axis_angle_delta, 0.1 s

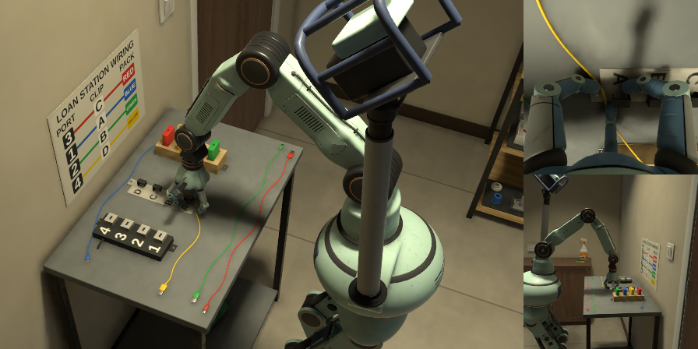R 457 3 3, 0 7 -100, 86 -52 -4, 36, tips 0 -26 133, 23 13 133, -23 13 133. Base. Camera -127 1180 1435, 22 -67 -70, -93 -36 5

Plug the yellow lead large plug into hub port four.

position: -0.7 0.1 0.0; rotation: 0.03 0.95 0.31 0.1; gripper: 3.7; thumb: 0.0 0.0 0.0; index: 0.0 0.0 0.0; middle: 0.0 0.0 0.0
base: 0.0 0.0 0.0
